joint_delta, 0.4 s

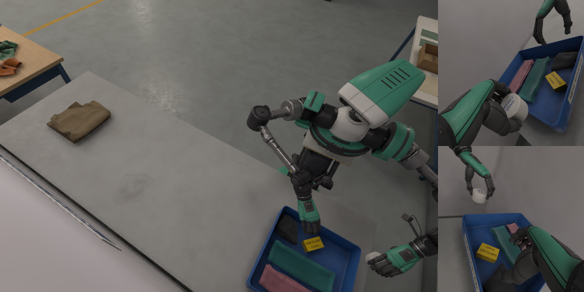R joints 109 43 -100 104 88 -39 31, 535 -1 195, -2 27 -96, 78 60 16, 64, tips 15 7 125, 21 86 125, 4 86 125, -13 87 122, -28 89 109. L joints 64 69 -44 102 90 -60 -12, 558 276 201, 14 -10 -98, -78 60 -17, 51, tips 15 -16 125, 21 -82 126, 4 -81 125, -12 -76 122, -27 -78 109. Torso joints 242. Base. Camera 999 -255 1161, -52 -24 -82, -48 87 5

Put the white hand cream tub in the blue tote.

R560627474606429450580499i500499500m500499500r500499500 L514444479521429501572485t501483497i499512499m500505499r500499500l500500500 T499 B500500500
